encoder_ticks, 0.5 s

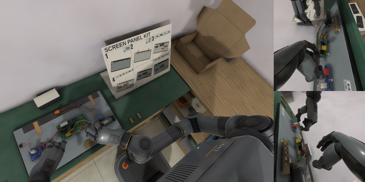R joints 19 12 -76 110 -49 -55 37, 409 189 111, 76 13 -63, 34 75 57, 42, tips 16 18 124, 26 76 124, 6 76 125, -13 41 66. L joints -43 56 20 137 73 -35 -60, 426 376 68, 55 18 -81, -50 85 -15, 12, tips 17 -26 108, 26 -66 109, 6 -43 75, -13 -40 67. Torso joints 618. Base. Camera 280 196 733, 27 -38 -89, -54 -82 18
2261,2187,1185,3299,1489,1426,2469,42,16,18,124,26,76,124,6,76,125,-13,41,66,1560,2686,2276,3603,2878,1648,1364,12,17,-26,108,26,-66,109,6,-43,75,-13,-40,67,618,0,0,2048

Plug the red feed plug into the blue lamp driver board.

2261,2187,1185,3299,1489,1426,2470,41,16,18,124,26,76,125,6,76,125,-13,41,66,1642,2684,2212,3597,2737,1596,1566,12,17,-26,108,26,-66,108,6,-43,75,-13,-40,66,618,0,0,2048
